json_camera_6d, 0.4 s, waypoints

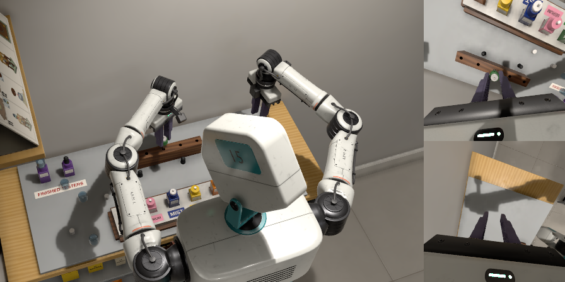R 158 -89 2037, -7 59 80, 49 72 -49, 36. L -161 -6 1994, -7 59 80, -64 60 -49, 27. Base. Camera 1728, 7 -59 -80
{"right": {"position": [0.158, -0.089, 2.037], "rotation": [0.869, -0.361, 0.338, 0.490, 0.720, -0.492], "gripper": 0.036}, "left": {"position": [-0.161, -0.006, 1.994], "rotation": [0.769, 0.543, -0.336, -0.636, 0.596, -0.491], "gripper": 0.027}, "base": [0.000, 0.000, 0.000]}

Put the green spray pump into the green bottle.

{"right": {"position": [0.158, -0.088, 2.037], "rotation": [0.869, -0.361, 0.338, 0.490, 0.720, -0.492], "gripper": 0.036}, "left": {"position": [-0.171, -0.009, 1.937], "rotation": [0.911, 0.363, -0.197, -0.408, 0.716, -0.567], "gripper": 0.017}, "base": [0.000, 0.000, 0.000]}
